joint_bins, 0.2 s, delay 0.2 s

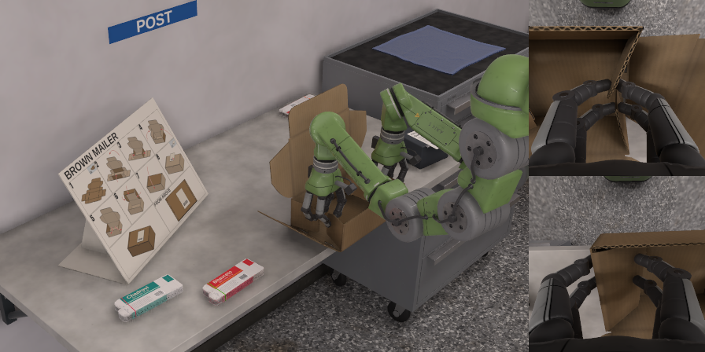R joints -12 0 47 66 125 141 46, 529 -106 61, 5 1 -100, -1 100 1, 52, tips 18 -35 147, 18 33 146, -18 32 146, -18 -33 147. L joints -11 13 32 65 124 143 45, 557 104 51, 0 0 -100, 1 100 0, 0, tips 19 1 145, 18 -14 141, -18 -6 139, -18 8 140. Torso joints 749. Base. Camera -488 1392 1161, 60 -62 -51, -72 -70 0

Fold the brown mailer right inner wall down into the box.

130 121 118 145 145 102 142 101 128 131 127 128 124 127 128 124 127 128 132 127 128 128 128 128 128 128 128 0 128 128 128 128 128 128 128 128 128 128 128 128 128 128 128 128
